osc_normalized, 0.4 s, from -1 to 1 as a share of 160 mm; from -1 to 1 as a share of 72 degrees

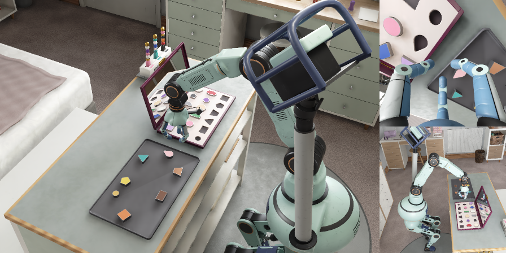R 456 -8 63, 1 -1 -100, -14 99 -1, 38, tips 0 -27 147, 23 14 146, -23 14 146. Base. Camera -97 1076 1272, 30 -66 -69, -90 -44 2

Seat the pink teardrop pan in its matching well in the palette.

[-0.005, 0.348, -0.046, 0.003, -0.005, 0.046, 0.46, 0.000, 0.000, 0.000, 0.000, 0.000, 0.000, 0.000, 0.000, 0.000, 0.000, 0.000, 0.000]
